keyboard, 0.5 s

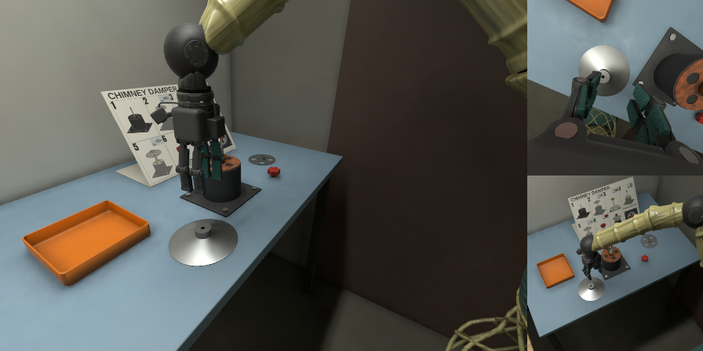R -119 234 447, 0 100 0, 34 0 94, 55. Camera 375, 1 45 89, 100 -3 0

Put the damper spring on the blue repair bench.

> d4 r79 w80 e6
